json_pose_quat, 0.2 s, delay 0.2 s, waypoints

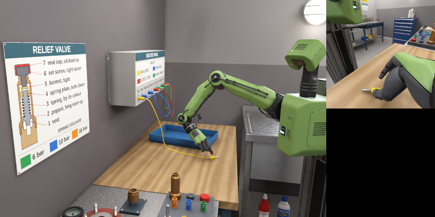R 349 -322 48, -56 9 -83, 4 100 8, 17, tips 15 25 124, 15 70 126, 6 44 74, -10 40 66. Base. Camera 801 1068 599, -14 -97 -22, -99 14 1
{"arm": {"position": [0.349, -0.322, 0.048], "rotation": [0.292, -0.007, -0.955, -0.044], "gripper": 0.017, "thumb": [0.015, 0.025, 0.124], "index": [0.015, 0.070, 0.126], "middle": [0.006, 0.044, 0.074], "ring": [-0.010, 0.040, 0.066]}, "base": [0.000, 0.000, 0.000]}

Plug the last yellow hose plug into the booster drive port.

{"arm": {"position": [0.350, -0.322, 0.041], "rotation": [0.291, -0.006, -0.956, -0.043], "gripper": 0.018, "thumb": [0.015, 0.024, 0.124], "index": [0.016, 0.070, 0.126], "middle": [0.006, 0.043, 0.074]}}
